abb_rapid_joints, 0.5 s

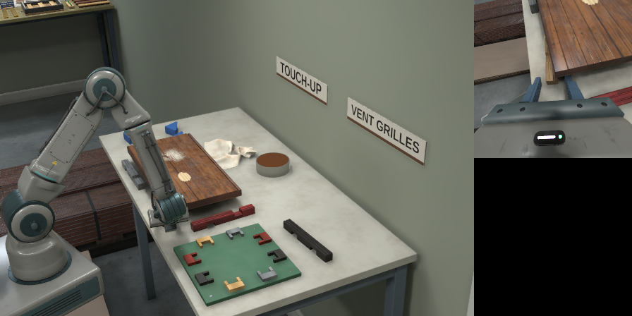R joints 12 35 -25 133 79 64 15, 440 -54 21, 35 66 -67, 88 -47 0, 48. Torso joints 499. Base. Camera -403 -1343 993, 59 67 -45, 73 -68 -5
MoveAbsJ [11.8,35.4,-24.7,132.6,78.7,63.9,15.2], vmax, fine, tool0;
g_MoveTo 47.6;
Set_torso [499.5];
Set_base [0.0,0.0,0.0];

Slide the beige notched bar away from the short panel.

MoveAbsJ [11.5,35.1,-24.5,132.8,79.1,63.5,15.4], vmax, fine, tool0;
Set_base [0.2,0.0,0.0];
